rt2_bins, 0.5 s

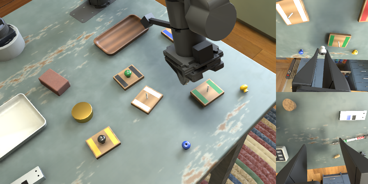R 398 -293 116, -8 3 -100, 0 100 3, 75. L 477 189 75, 32 -10 -94, 30 95 0, 17. Camera 708 -130 586, -45 36 -82, 72 69 -9

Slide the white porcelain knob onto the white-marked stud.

0 128 128 128 128 128 128 0 84 81 120 127 128 90 232
